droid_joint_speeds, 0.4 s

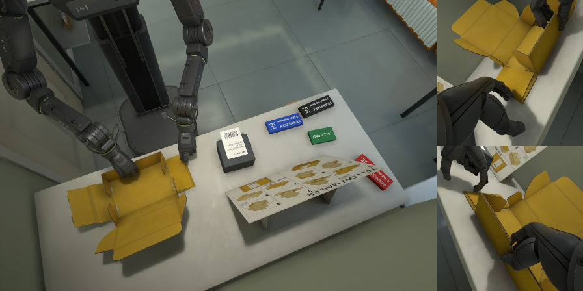R joints 19 27 -44 87 22 -48 17, 505 -123 790, 0 0 -100, 91 41 0, 0, tips 16 30 104, 22 44 105, 4 40 105, -9 32 99, -23 40 92. L joints 14 15 -35 84 12 -51 13, 503 82 778, 0 0 -100, -93 37 0, 51, tips 12 -7 104, 19 -70 105, 6 -71 105, -8 -34 55, -18 -33 49. Torso joints 823. Base. Camera 899 61 1740, -36 14 -92, 37 93 0

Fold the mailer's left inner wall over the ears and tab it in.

[0.00, 0.00, 0.00, 0.00, 0.00, 0.00, 0.00, 0.93, 0.001, -0.016, 0.000, 0.001, 0.011, 0.001, 0.000, 0.014, 0.000, -0.002, 0.013, -0.001, 0.002, 0.006, 0.000, 0.00, 0.00, 0.00, 0.00, 0.00, 0.00, 0.00, 0.36, 0.000, 0.000, 0.000, 0.002, -0.003, 0.000, 0.000, 0.000, 0.000, 0.000, 0.000, 0.000, 0.000, 0.000, 0.000, 0.000, 0.000, 0.000, 0.000]
